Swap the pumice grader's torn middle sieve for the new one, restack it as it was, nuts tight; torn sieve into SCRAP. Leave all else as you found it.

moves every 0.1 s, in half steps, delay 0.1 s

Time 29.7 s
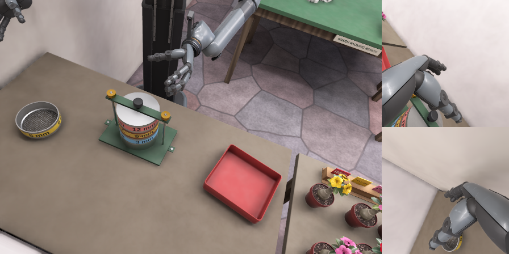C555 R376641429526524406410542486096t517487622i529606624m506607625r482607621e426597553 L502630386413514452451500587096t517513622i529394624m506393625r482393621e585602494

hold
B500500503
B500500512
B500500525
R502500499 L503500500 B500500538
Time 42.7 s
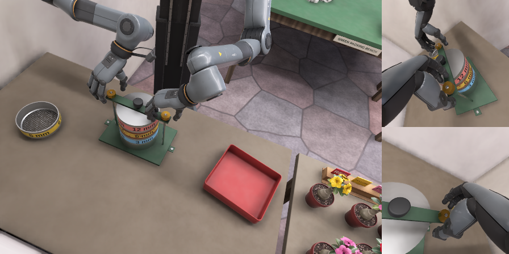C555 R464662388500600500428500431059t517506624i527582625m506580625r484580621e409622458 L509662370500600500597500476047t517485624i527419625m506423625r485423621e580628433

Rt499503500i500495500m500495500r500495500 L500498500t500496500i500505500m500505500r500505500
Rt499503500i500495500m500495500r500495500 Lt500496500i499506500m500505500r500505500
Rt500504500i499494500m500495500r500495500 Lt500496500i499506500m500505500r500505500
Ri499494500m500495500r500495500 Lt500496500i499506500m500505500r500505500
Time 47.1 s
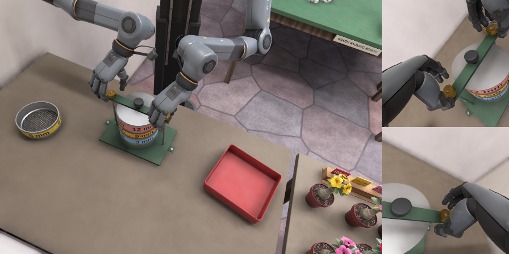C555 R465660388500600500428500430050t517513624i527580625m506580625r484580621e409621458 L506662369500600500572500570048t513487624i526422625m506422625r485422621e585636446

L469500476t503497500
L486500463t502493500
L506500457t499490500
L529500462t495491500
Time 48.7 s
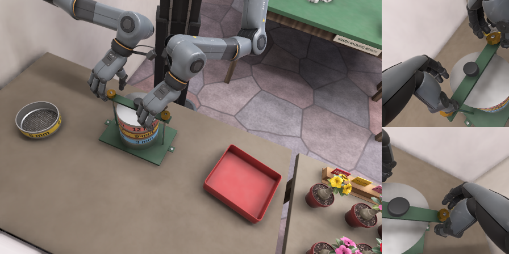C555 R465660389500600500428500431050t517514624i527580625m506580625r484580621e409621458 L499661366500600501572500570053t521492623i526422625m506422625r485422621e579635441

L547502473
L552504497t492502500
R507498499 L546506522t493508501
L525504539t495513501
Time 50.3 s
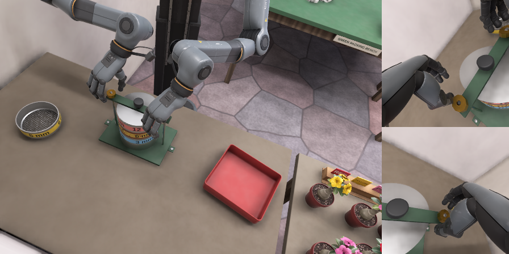C555 R465661388500600501428500431050t517514624i527580625m506580625r484580621e409621458 L505661361500600500572500570038t516476622i526422625m506422625r485422621e582634440

L500500541t501507501
L498500532t502505500
R497502500 L509500521t502501500
L510500510t502498500
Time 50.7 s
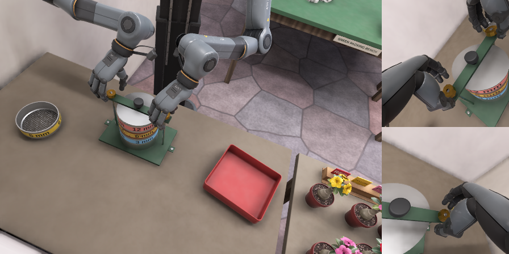C555 R465660388500600500428500430050t517514624i527580625m506580625r484580621e409621458 L507661370500600500572500570048t514487624i526422625m506422625r485422621e586636446

L507500502
hold
hold
hold
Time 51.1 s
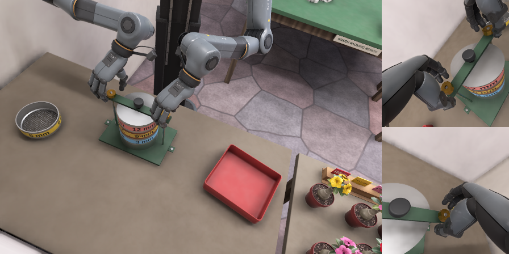C555 R465660388500600500428500431050t517514624i527580625m506580625r484580621e409621458 L509661371500600500572500569047t516486624i526422625m506422625r485422621e587637447

L500500500
R500504500t500505500i500495500m500494500r500495500
R497510500
R496512501t500505500i500495500m500494500r500495500
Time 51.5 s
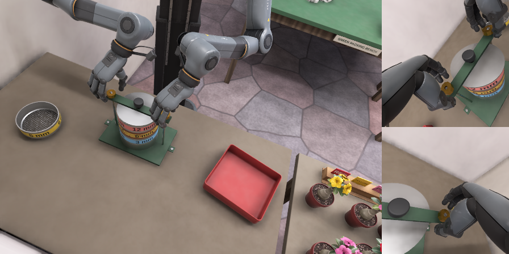C555 R465661388500600500428500431048t517514624i526579625m506579625r485579621e409621458 L509661371500600501572500569047t516485624i526422625m506422625r485422621e587637447

Rt500504500i500495500m500494500r500495500
Rt500504500i500495500m500494500r500495500
Rt500504500i500495500m500494500r500495500
Rt500505500i500495500m500494500r500494500
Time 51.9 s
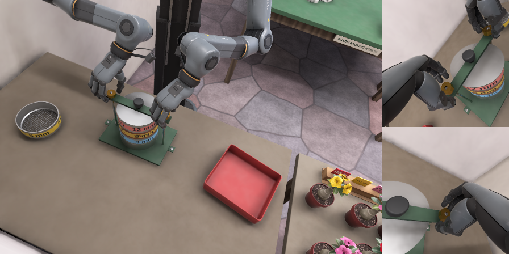C555 R464662388500600500428500431035t517520624i526572625m506570625r485572621e408621459 L509661371500600501572500569047t516485624i526422625m506422625r485422621e587637447

Rt500505500i500495500m500494500r500494500
R500500500t500505500i500495500m500499499r501494500
Rt500505500i500495500r501494500
Rt499500500i500495500r501494500
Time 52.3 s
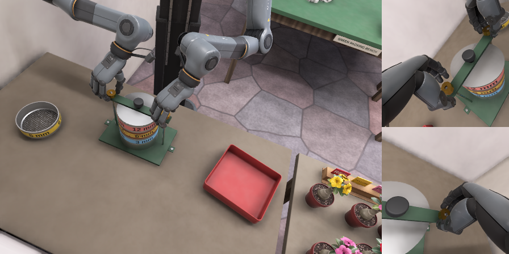C555 R464662388500600500428500431025t517525624i525566625m506567626r486565621e408621459 L509661371500600501572500569047t516485624i526422625m506422625r485422621e587637447

Rt500502500i500499500m500499500r500496500
Rt501517495i499492497m500494498
Rt503531489i499484494m500490497
Rt504536484i498481492m500488495
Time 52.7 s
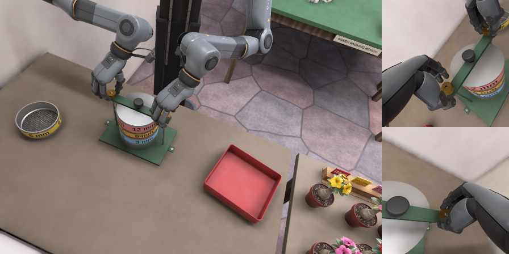C555 R464662388500600500428500431022t517528624i525564624m506567625r486560621e408621459 L509661371500600501572500569047t516485624i526422625m506422625r485422621e587637447

Rm500487495
R500500500500490500500t505536484i498480492m500485494
R497500500500472500500t506539481i498478491m500483493e472470510
R497500500502460499500t507538482
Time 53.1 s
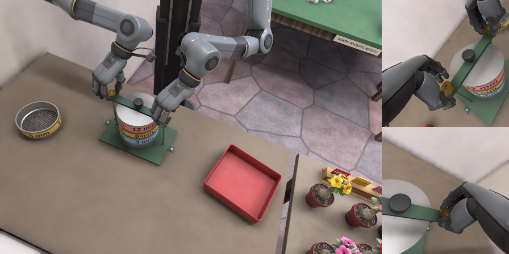C555 R465662388499600500433500426019t516530623i525563624m506568625r486560621e408621459 L509661371500600501572500569047t516485624i526422625m506422625r485422621e587637447

R497498500502456499500
R496498498500456500500m500484494
R498500497500456500500
R498498497499456498500
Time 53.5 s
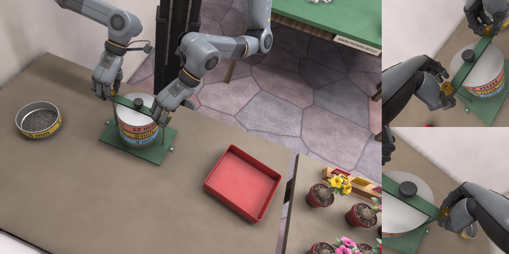C555 R465663388499600500460500408019t517529623i525563624m506566625r486560621e400612463 L509661371500600500572500569047t516485624i526422625m506422625r485422621e587637447

R498498497499456498500e470446516
R498500497500456500500
R499500496502456499500
R500500497502456499500t503539481i498476490m500488495
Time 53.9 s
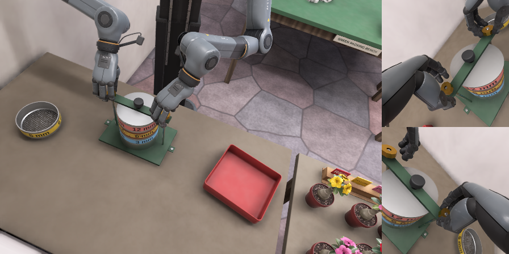C555 R464662389499600500492500400019t520529624i525564625m506564624r486560621e394602466 L509661371500600500572500569047t516485624i526422625m506422625r485422621e587637447

R502500496500454500500
R503500498500462500500
R505500496500480497500
R508500497t497539481i498472488m500491496
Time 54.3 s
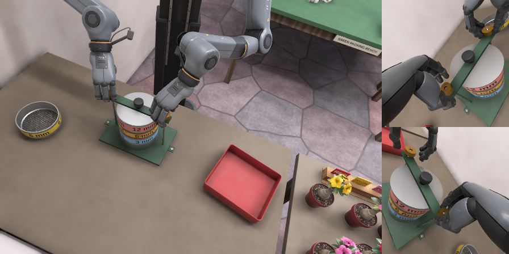C555 R463662388499600499518500402020t523529624i525567626m506563624r486560621e391593468 L508661371500600500572500569047t516485624i526422625m506422625r485422621e587637447

R508500497502494499500
hold
hold
R504500499t498522493i499485496m500496499
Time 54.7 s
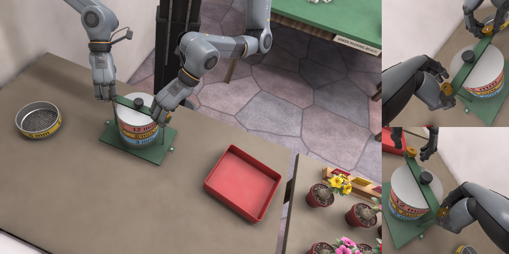C555 R463662388499600500519500402020t521528624i525567626m506562624r486560621e390592468 L508661371500600500572500569047t516485624i526422625m506422625r485422621e587637447

R500500500t502500500i500499500m500501500
R500498500t502499500i500501500m500501500r500501500
Rt502498500i500501500m500502500r500502500
R504496499t501499500i500502500m500502500r500503500
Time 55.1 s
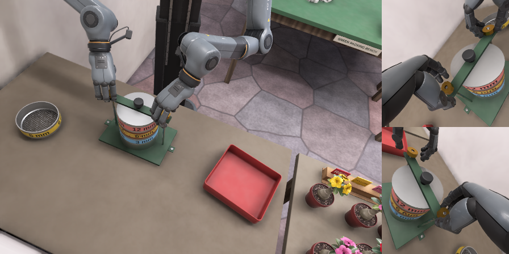C555 R463662388499600500520500402024t522526624i525568626m506564624r486560621e390591469 L509661371500600501572500570047t516485624i526422625m506422625r485422621e587637447

R507492499t501498500i500503500m500503500r500504500
R507490499t498493499i501507499m500510500r499510500
R507490499500506500500t496488500i501510499m500516500r499516500 L500500500
R504496499500538500500t495489500i501509499m500513500r499514500
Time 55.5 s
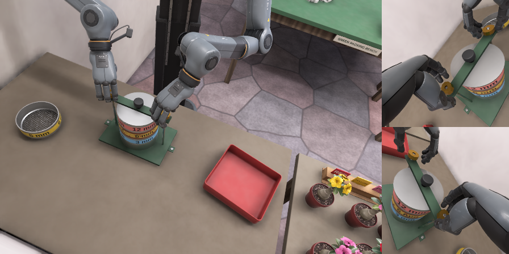C555 R464661388500600500521500402034t522522624i526573625m506571624r486568621e390590468 L509661371500600501572500570047t516485624i526422625m506422625r485422621e587637447

R500500500500572500500t496494500m500507500r499510500e526574482
R498500501500586500500i500502500m500501500
R502500499498588501500 L503500500
R503502500500590503500
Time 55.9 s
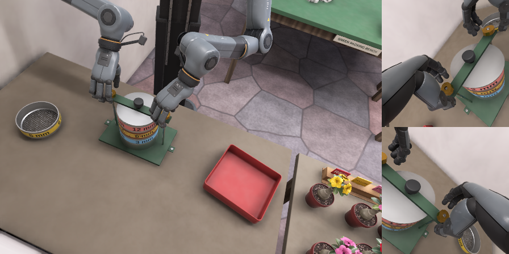C555 R464660388501600500469501405051t517514624i527581625m506580624r484580621e395603465 L508661371500600500572500569047t516485624i526422625m506422625r485422621e587637447

R503500500500584503500i500499500e566580455
R501500502500550503500
R500500503501518502500
hold
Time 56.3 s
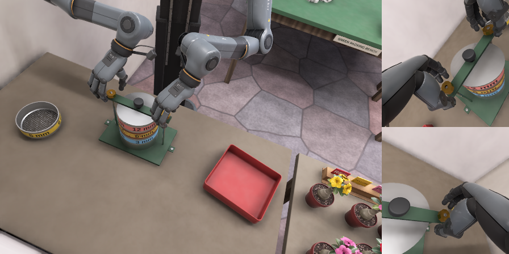C555 R465660388500600500429500430050t517513624i527580625m506580624r484580621e407619458 L509661371500600501572500569047t516485624i526422625m506422625r485422621e587637447

R498500501
R500502500t500503500i500497500m500498500r500497500
R499508498t500505500i500495500m500495500r500495500
R498514497i500495500r500495500
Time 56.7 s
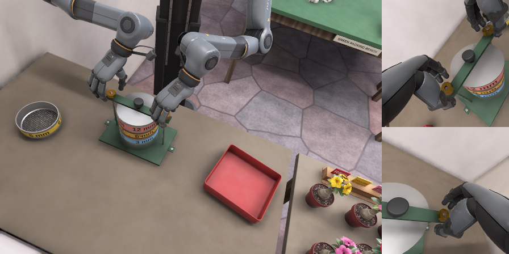C555 R465661388500600500428500431048t517514624i526578625m506579624r485579621e408620457 L509661371500600500572500569047t516485624i526422625m506422625r485422621e587637447

R497510500t500504500i499494500m500495500r500495500
Rt500504500i499494500m500495500r501494500
Rt500504500i499494500m500495500r501494500
Rt500504500i499494500m500495500r501494500
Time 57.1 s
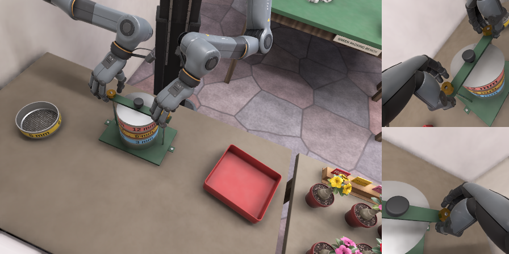C555 R464662388500600500428500431036t517520624i526571625m506573624r485572621e408620458 L509661371500600501572500569047t516485624i526422625m506422625r485422621e587637447

Rt500504500i499494500m500495500r501494500
Rt500504500i499494500m500496500r501494500
Rt500504500i500499500m500495500r501494500
Rt500505500m500495500r501494499
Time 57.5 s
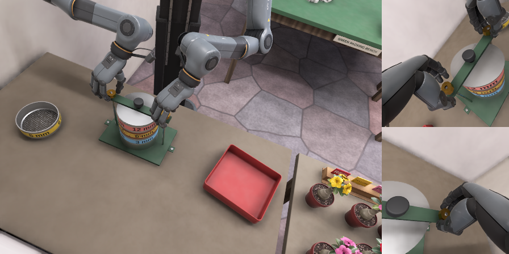C555 R464662388500600500428500431026t517524624i525566625m506567624r486565621e408620458 L509661371500600501572500569047t516485624i526422625m506422625r485422621e587637447

Rt500505500m500501500r501494499
Rt500508498i499492498m500498499r500497500
Rt502523493i499483495m500493497
Rt504535484i498475490m500488495
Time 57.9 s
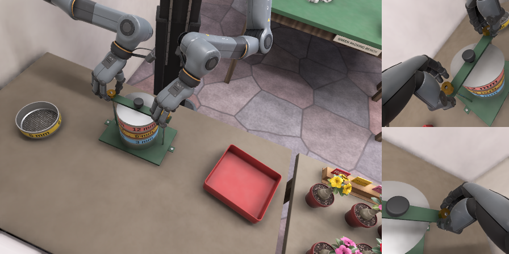C555 R464662388500600500428500431023t517527624i525566625m506567625r486559621e408620458 L509661371500600501572500569047t516485624i526422625m506422625r485422621e587637447

Rt504530488i498479492m500490496
R500500500500496500500t504526490i499482493
R500500500500482500500
R498500501500466500500
R500500500500456500500m500491497
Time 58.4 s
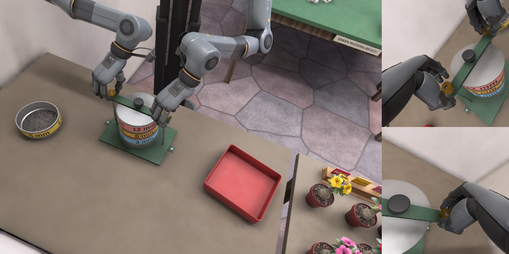C555 R464662388500600500432500426020t517528623i525564625m506566624r486559621e406619458 L509661371500600501572500569047t516485624i526422625m506422625r485422621e587637447

R499500498500456500500t504528489i498481493
R499498498502456499500t504532487i498479492m500490496e464450519
R499498498502456499500t505536484i498477491m500489496
R499500498499456498500t505537482i498476490m500488495
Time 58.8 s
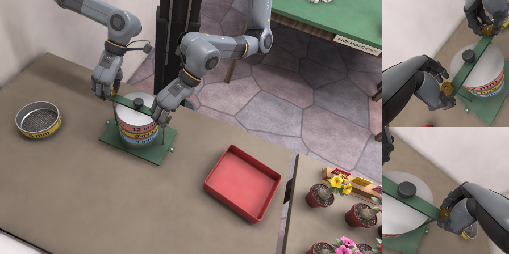C555 R464662388499600501460500408020t517528623i525564625m506565624r486559621e399610463 L509661371500600500572500569047t516485624i526422625m506422625r485422621e587637447

R499500498499456498500
R499498498500456500500
R499498496500456500500
R502500496502456499500
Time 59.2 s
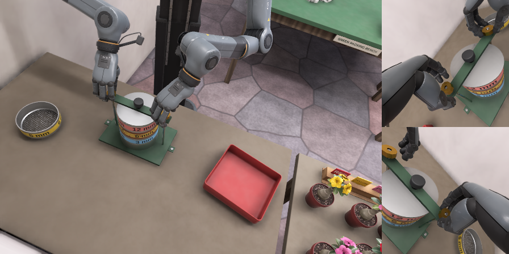C555 R464662389499600500492500400020t518529623i525565625m506565624r486559621e393600467 L509661371500600500572500569047t516485624i526422625m506422625r485422621e587637447

R502498496502458499500
R505498496502472499500t501537483i498472488m500491496
Rt499537483i498472489m500493497
hold
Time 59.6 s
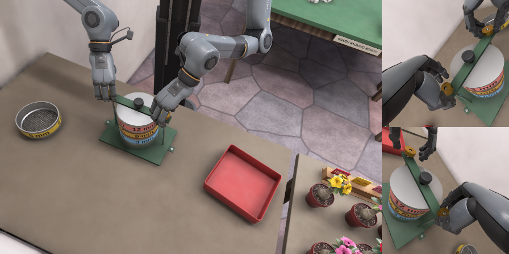C555 R463662388499600500518500402020t523528623i525567626m506562623r486559621e391592468 L508661371500600500572500569047t516485624i526422625m506422625r485422621e587637447

R509500498500494497500t497538483i498473489
Rt496537483i498471488
hold
Rt498528489i498478492m500495498
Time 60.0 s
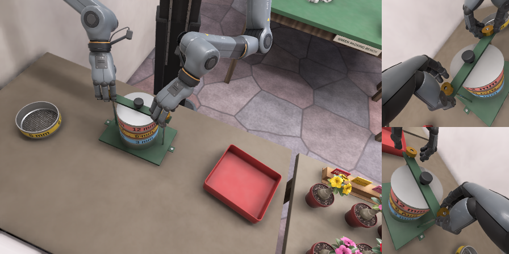C555 R463662388499600499519499402020t523528623i525567626m506562623r486559621e390591468 L508661371500600500572500569047t516485624i526422625m506422625r485422621e587637447

R504498499t499510497i499493498m500498499e498484494
R500498500t501500500i500501500m500501500r500501500
R500498500t501499500i500501500m500501500r500502500
Rt500499500i500502500m500502500r500503500
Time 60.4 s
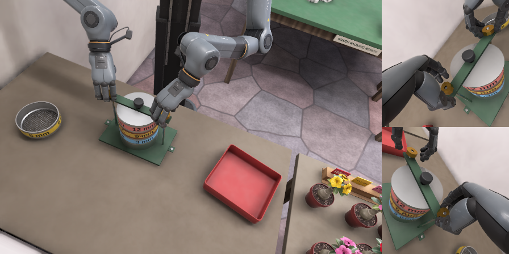C555 R463662388500600499520500402022t522527623i525568626m506563623r486559621e390590468 L509661371500600501572500570047t516485624i526422625m506422625r485422621e587637447

R503494500t500499500i500503500m500502500r500503500
R506492501t499496500i501506500m500506500r499507500 L498500501
R507492499t496490500i501509499m500514500r499514500
R507492499501506502500t495488500i501510499m500518500r499512500 L500500500
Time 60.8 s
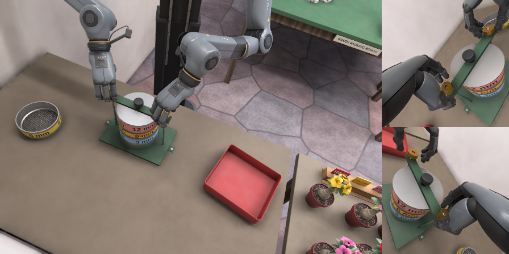C555 R464661388500600500521500402028t523524623i526571626m506566624r486563621e390589468 L509661371500600500572500570047t516485624i526422625m506422625r485422621e587637447

R504496499501538502500t496492500m500511501r499512500
R503500500500572500500i500503500m500503501r499507500 L500500500
R500500500498586501500t499499500
R500500500498588501500t499500500m500499500
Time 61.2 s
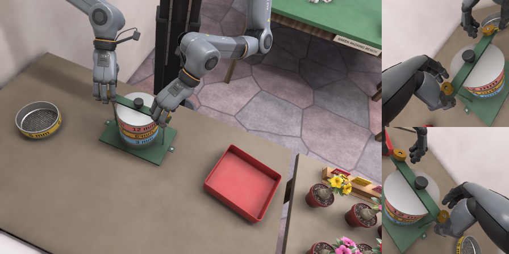C555 R465660388500600501493501400051t518514623i527580625m506581624r485578621e393598466 L509661371500600501572500569047t516485624i526422625m506422625r485422621e587637447

R500500500498588501500e560588457
R501500502500582503500
R501500502501552502500
hold
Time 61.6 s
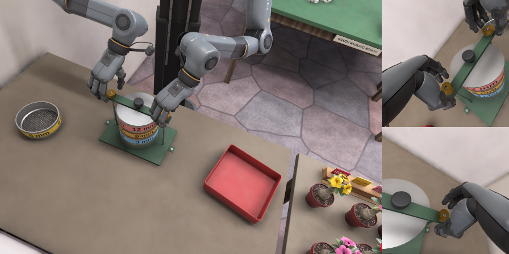C555 R465660388500600500434500425050t517514623i527580625m506580624r484580621e405617458 L509661371500600501572500569047t516485624i526422625m506422625r485422621e587637447

hold
hold
R499508498t500503500i500497499m500497500r500497500
R498514497t500505500i500495499m500495500r500495500
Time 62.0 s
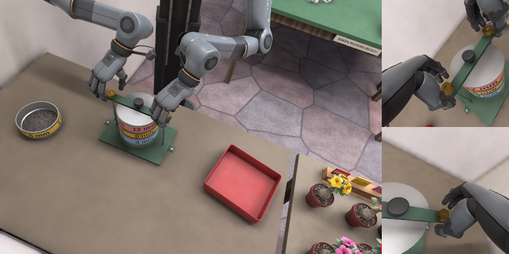C555 R465660389500600500428500430050t517514623i527580625m506580624r484580621e407619457 L508661371500600500572500569047t516485624i526422625m506422625r485422621e587637447

R499510498i500495500r500495500
Rt500504500i500496500m500495500r500494500
Rt500504500i500496500m500495500r501494500
Ri500495500m500495500r501494500
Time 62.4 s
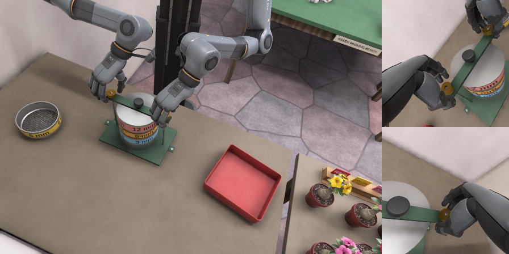C555 R464662388500600501428500430040t517518623i526575625m506575624r485574621e407620457 L509661371500600501572500569047t516485624i526422625m506422625r485422621e587637447

Rt500503500m500495500r501494500
Rt500504500i500496500m500495500r501494500
Ri500495500m500495500r501494500
Rt500504500m500495500r501494500
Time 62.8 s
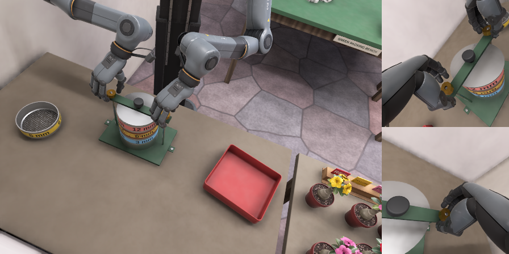C555 R464662388500600501428500430031t517522623i526570625m506568624r486567621e407620457 L509661371500600501572500569047t516485624i526422625m506422625r485422621e587637447

Rt500504500i500496500m500501500r501494500
Rt499504500i500495500m500501500r501494499
Rt499500500i500500501m500499500
Rt501515496i499492497m500494498r500501500
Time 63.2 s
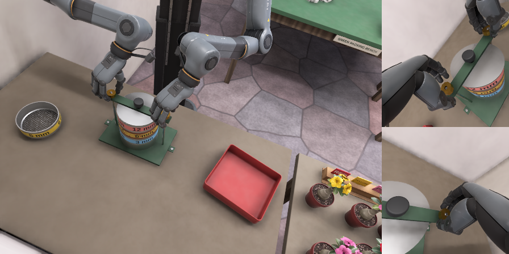C555 R464662388500600501428500430025t517525624i525566625m506568625r486559621e407620457 L509661371500600501572500569047t516485624i526422625m506422625r485422621e587637447

Rt503527491i499485495m500490497
R500502500500498500500t503529490i499484494
R500500500500482500500t504528490i499484495m500490497
R498500501500464500500t504530489i499483494m500489497r500499500
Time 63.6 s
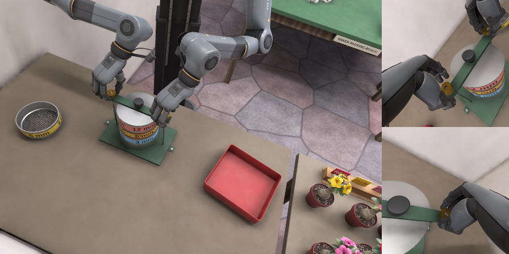C555 R464662388500600501430500428020t516528623i525564624m506566625r486560621e407620457 L509661371500600501572500569047t516485624i526422625m506422625r485422621e587637447

R497500500500458500500t505533486i498480492m500487495e462454517 L500500500
R499500498500456500500t505536483i498478491
R499500498500456500500t505538482i498477491m500486495
R499500498500456500500
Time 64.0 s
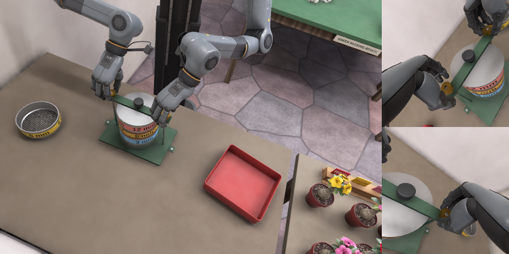C555 R464662388499600500456500410019t517529623i525564624m506566625r486559621e400611461 L509661371500600500572500569047t516485624i526422625m506422625r485422621e587637447

R498500497502456499500m500486494
R498500497500456497500
R498500497499456498500
R499500496500456500500
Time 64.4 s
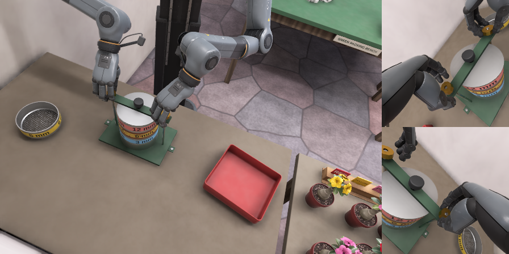C555 R464662389500600500488500401020t517529623i525565625m506565625r486559621e394601465 L509661371500600500572500569047t516485624i526422625m506422625r485422621e587637447

R501500494500454500500e482444504
R502500496502456499500
R505500496502472499500i498474489m500490496
hold
